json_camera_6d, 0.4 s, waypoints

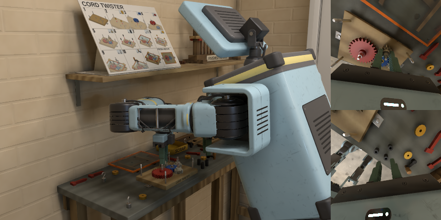R 179 179 1444, 1 98 21, -24 -20 95, 25. L -7 208 1379, 1 98 20, 37 -19 91, 19. Base. Camera 540, -1 -98 -21
{"right": {"position": [0.179, 0.179, 1.444], "rotation": [-0.972, 0.060, -0.229, -0.237, -0.199, 0.951], "gripper": 0.025}, "left": {"position": [-0.007, 0.208, 1.379], "rotation": [-0.929, -0.062, 0.366, 0.371, -0.191, 0.909], "gripper": 0.019}, "base": [0.000, 0.000, 0.000]}

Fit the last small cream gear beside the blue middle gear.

{"right": {"position": [0.179, 0.179, 1.444], "rotation": [-0.972, 0.060, -0.229, -0.237, -0.199, 0.951], "gripper": 0.025}, "left": {"position": [-0.007, 0.217, 1.381], "rotation": [-0.929, -0.062, 0.366, 0.371, -0.192, 0.909], "gripper": 0.000}, "base": [0.000, 0.000, 0.000]}
